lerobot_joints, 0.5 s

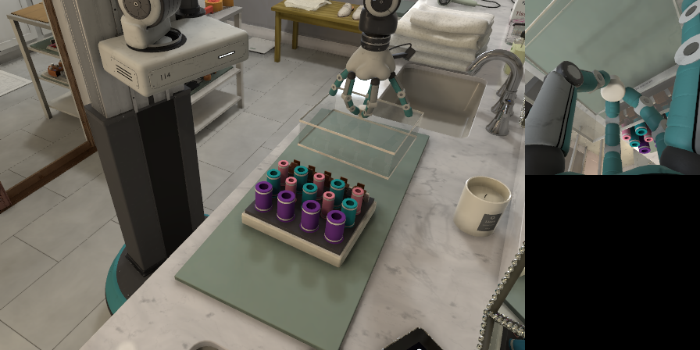R joints -30 28 106 1 46 106, 507 267 185, 0 1 -100, 24 -97 -1, 22, tips 0 -18 145, 96 -31 142, 11 16 146, -11 15 145, -94 -31 143. Torso joints 771. Base. Camera 970 -501 672, -57 54 -62, 69 73 0
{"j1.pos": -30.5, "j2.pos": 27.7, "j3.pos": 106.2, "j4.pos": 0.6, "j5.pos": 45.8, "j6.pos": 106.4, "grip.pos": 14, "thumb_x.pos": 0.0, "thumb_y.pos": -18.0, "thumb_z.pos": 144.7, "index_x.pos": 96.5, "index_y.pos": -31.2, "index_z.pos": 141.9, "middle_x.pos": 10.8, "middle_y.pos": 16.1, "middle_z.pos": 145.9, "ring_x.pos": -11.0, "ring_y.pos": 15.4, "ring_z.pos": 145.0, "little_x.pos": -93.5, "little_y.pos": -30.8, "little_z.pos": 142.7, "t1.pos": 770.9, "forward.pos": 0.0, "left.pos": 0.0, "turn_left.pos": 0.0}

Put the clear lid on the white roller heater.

{"j1.pos": -18.0, "j2.pos": 20.0, "j3.pos": 110.2, "j4.pos": 0.0, "j5.pos": 49.5, "j6.pos": 94.9, "grip.pos": 4, "thumb_x.pos": 0.0, "thumb_y.pos": 5.5, "thumb_z.pos": 128.0, "index_x.pos": 92.5, "index_y.pos": -30.6, "index_z.pos": 144.1, "middle_x.pos": -2.1, "middle_y.pos": -5.0, "middle_z.pos": 129.9, "ring_x.pos": 1.8, "ring_y.pos": -1.6, "ring_z.pos": 132.0, "little_x.pos": -89.7, "little_y.pos": -29.4, "little_z.pos": 144.6, "t1.pos": 771.1, "forward.pos": 0.0, "left.pos": 0.0, "turn_left.pos": 0.0}
